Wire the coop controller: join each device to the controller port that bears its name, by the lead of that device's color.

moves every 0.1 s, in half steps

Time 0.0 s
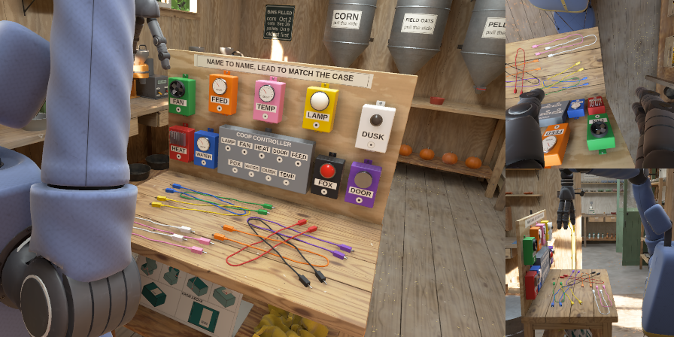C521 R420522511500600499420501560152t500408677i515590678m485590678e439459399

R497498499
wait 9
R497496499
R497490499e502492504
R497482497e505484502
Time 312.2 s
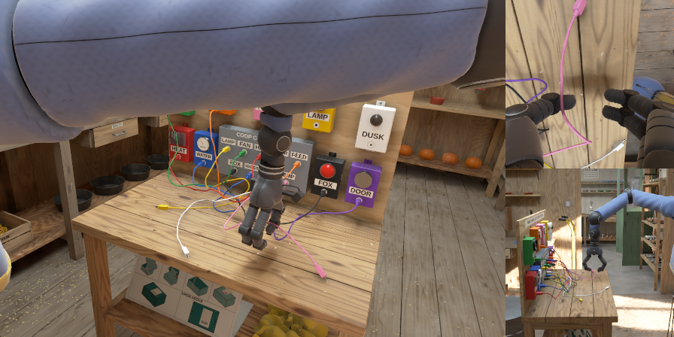C521 R514617431500600500451500413042t500467659i515532660m485531660e553490339

hold
hold
hold
hold
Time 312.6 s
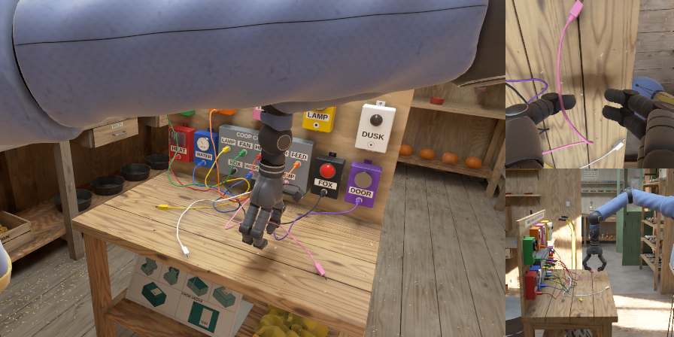C521 R515616431500600500451500413042t500467659i515532660m485531660e553490339

hold
hold
hold
hold
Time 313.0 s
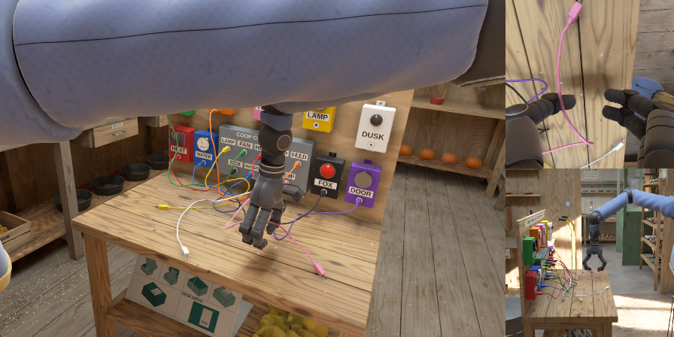C521 R515616431500600500451500413042t500467659i515532660m485531660e553490339

R496498502504500498500t500495504i500508508m500508508
R496500502509498496500t500490513i500515518m500515518
R499500503512496492500t500486516
R499500503514496492500t500490512
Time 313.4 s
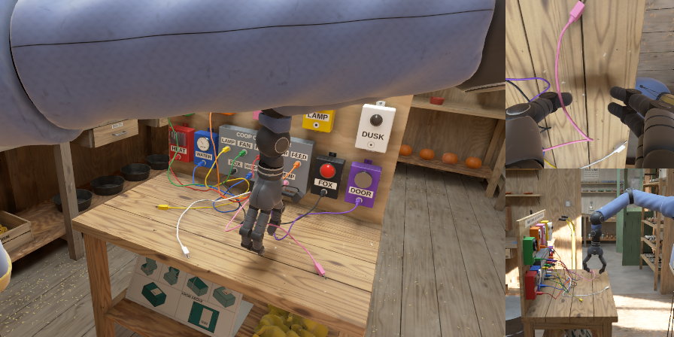C521 R515617432503600506452506412066t500457671i515546676m485545676e554491336

R500502504517494490500t500495506
R500502504517494490500t500497503
R499502503516496491500t500500499
R498502501514496492500t500501499
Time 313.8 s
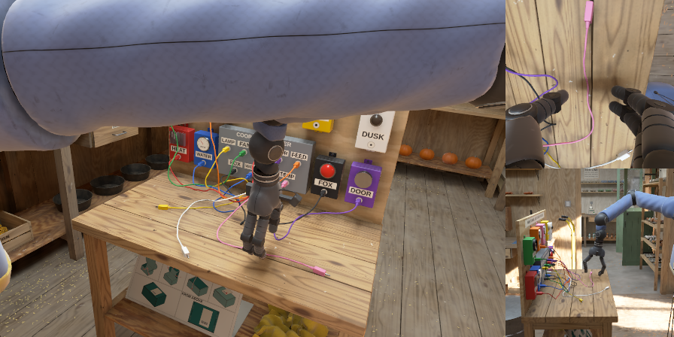C521 R515618433508598517456519412073t500451678i515547678m485547678e555494329

R496500502510496493500t500501499
R498498501507498497500
R498498501
R498498501502500499500
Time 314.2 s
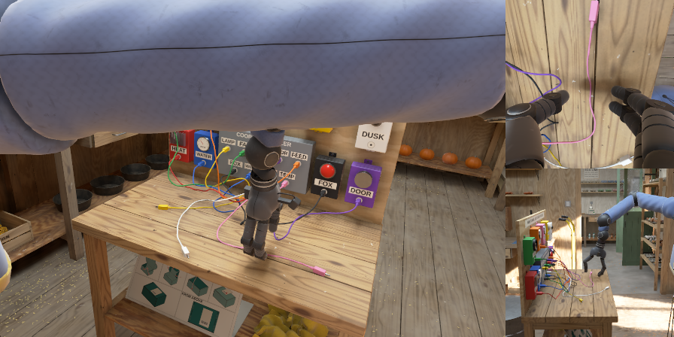C521 R516618434511597524459526413072t500452676i515547678m485547678e555496326

hold
hold
R502488490500504500500t500504494i500496494m500496494
R510480483500508500500t500509489i500488482m500488482e499490472
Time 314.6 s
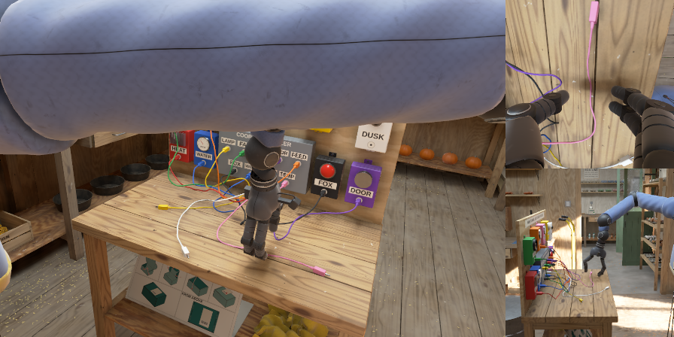C521 R516618433512596524458527413070t500453675i515545677m485545677e555496324

R516474477499522503500t500512483i500488483m500488483
R523472477498540505500t500511487i500490489m500490489
R526478480499554507500i500497497m500497497
R525486487499562507500t500504498i500496499m500496499
